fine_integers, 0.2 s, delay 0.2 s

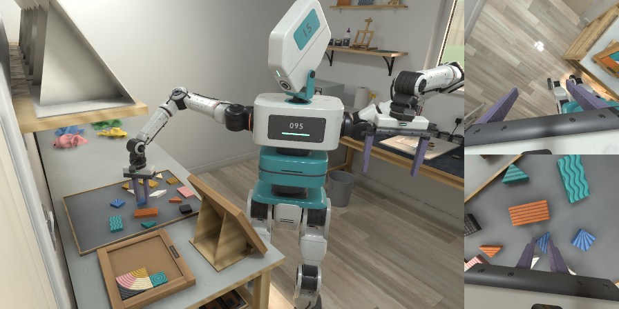R 144 -649 37, 0 0 -100, 6 -100 0, 31. L 340 280 382, 0 0 -100, 0 -100 0, 128. Base. Camera 1253 -23 804, -90 -17 -41, -19 98 1
14445,-64918,3724,31395,870,-36,3097,33987,28011,38218,-31410,-2,7,12800,0,0,0

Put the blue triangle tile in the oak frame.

19036,-62352,7142,31319,-2220,11,2100,33966,28054,38217,-31415,-2,1,12800,0,0,2
